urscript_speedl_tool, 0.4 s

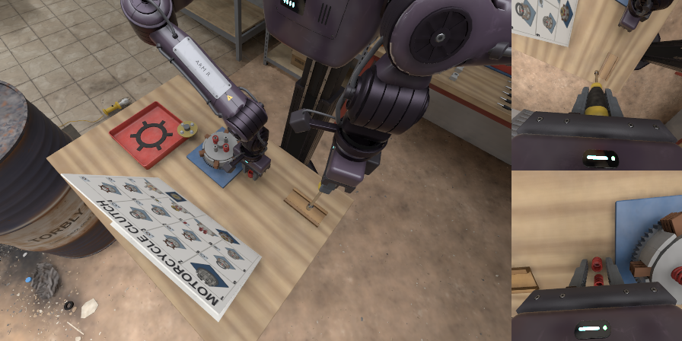R 12 679 356, 0 100 -1, -76 1 65, 33. L 159 397 196, 1 100 0, 35 0 93, 29. Base. Camera 1539, 4 88 47, 100 -4 0

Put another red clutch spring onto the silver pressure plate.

speedl(in_tool([0.001, 0.000, 0.000, 0.00, 0.00, 0.00]), a=5) # right
rq_move(255) # right
speedl(in_tool([0.000, 0.000, 0.000, 0.00, 0.00, 0.00]), a=5) # left
rq_move(254) # left
set_base([0.000, 0.000, 0.000])
